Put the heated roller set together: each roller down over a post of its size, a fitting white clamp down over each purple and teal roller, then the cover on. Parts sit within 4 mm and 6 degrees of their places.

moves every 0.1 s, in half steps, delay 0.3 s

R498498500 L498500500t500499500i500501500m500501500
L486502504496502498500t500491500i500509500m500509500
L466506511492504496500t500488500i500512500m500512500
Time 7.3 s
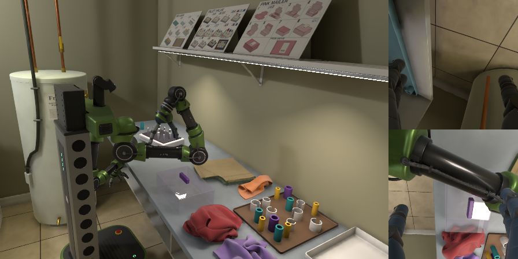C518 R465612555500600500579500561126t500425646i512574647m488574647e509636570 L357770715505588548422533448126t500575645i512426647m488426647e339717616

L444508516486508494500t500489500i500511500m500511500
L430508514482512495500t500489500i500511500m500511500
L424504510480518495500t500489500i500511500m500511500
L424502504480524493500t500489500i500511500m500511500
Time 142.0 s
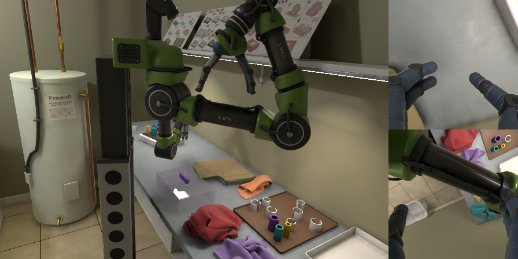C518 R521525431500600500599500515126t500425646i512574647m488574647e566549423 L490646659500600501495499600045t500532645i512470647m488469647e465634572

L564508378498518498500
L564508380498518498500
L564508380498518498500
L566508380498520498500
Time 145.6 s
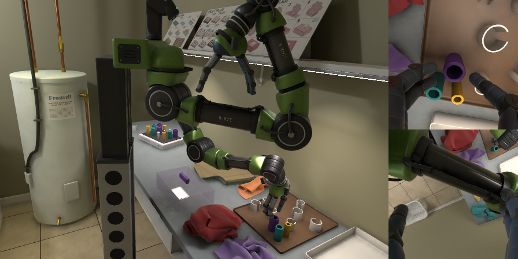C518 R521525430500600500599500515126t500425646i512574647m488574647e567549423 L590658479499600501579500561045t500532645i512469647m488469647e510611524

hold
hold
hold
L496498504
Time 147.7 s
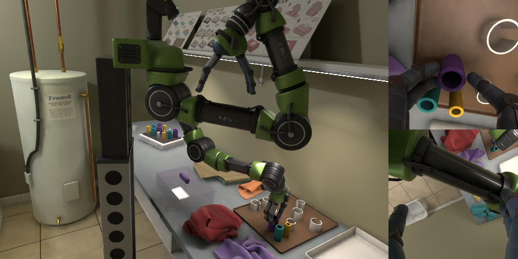C518 R521525430500600500599500515126t500425646i512574647m488574647e567549423 L591666480500600500580500561037t500528645i512473647m488473647e510611524

Lt500490497i500507498m500508498
Lt500489496i500508497m500509497
L498488502t500489496i500509497m500510497
L498472504i500509498
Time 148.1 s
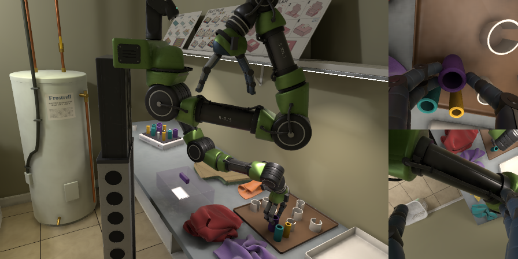C518 R521525430500600500599500515126t500425646i512574647m488574647e567549423 L591666480500600500580500561032t500525645i512476646m488475647e510611524

L494444510t500490497
L489414522
L479396543
L470394565500496500500
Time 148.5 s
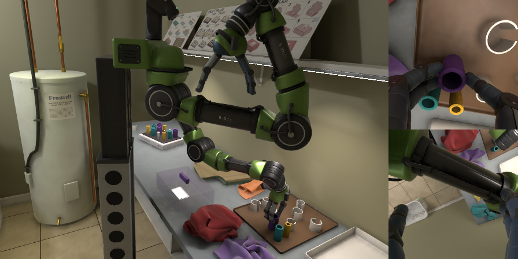C518 R521525430500600500599500515126t500425646i512574647m488574647e567549423 L591664480500600500580500561029t500523644i512477646m488476646e510611524

L459410589500492500500
L451428605500486502500
L445450618500482502500
L444466624500482502500
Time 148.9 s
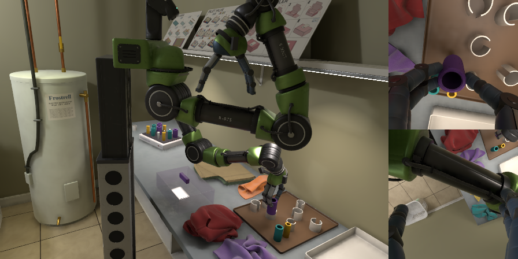C518 R521525430500600500599500515126t500425646i512574647m488574647e567549423 L588647487501600500579500561029t500523644i512477646m488476646e508614527

L442480628502482502500
L442488630502484502500
L440494630502484502500
L440496630502484500500
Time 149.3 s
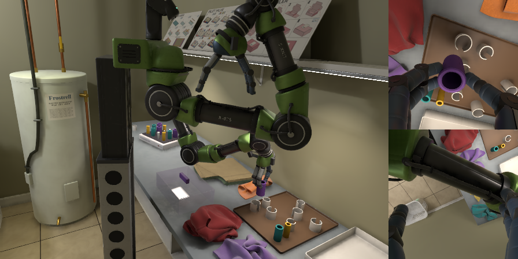C518 R521525430500600500599500515126t500425646i512574647m488574647e566549423 L579638507500600499573500569029t500523644i512477646m488476646e502621537

L440498628502484500500
L440496628502482500500
L440496628500482502500
L440496628500482502500
